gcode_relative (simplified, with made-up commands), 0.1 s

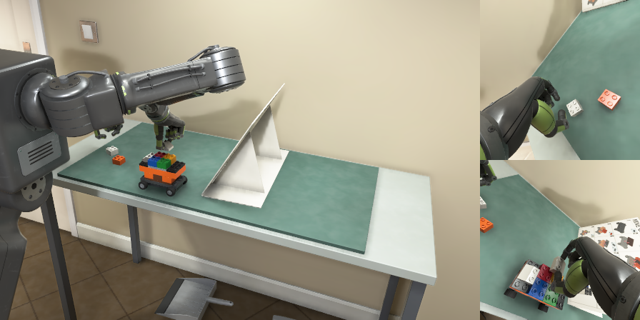R 473 -167 137, 0 0 -100, 100 -1 0, 16, tips 17 25 106, 17 68 108, 6 45 63, -10 42 56, -22 42 51. L 574 131 70, 0 0 -100, -92 39 0, 11, tips 17 -29 106, 18 -66 108, 7 -43 75, -9 -40 66, -21 -39 60. Base. Camera -550 -770 693, 84 29 -45, 35 -94 4

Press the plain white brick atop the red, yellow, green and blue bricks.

T1 G91 G1 X-9.2 Y-12.0 Z-0.2 A0.0 B0.0 C0.0 S1.0
T2 G91 G1 X-0.2 Y-1.5 Z-5.0 A0.0 B0.0 C0.0 S11.2
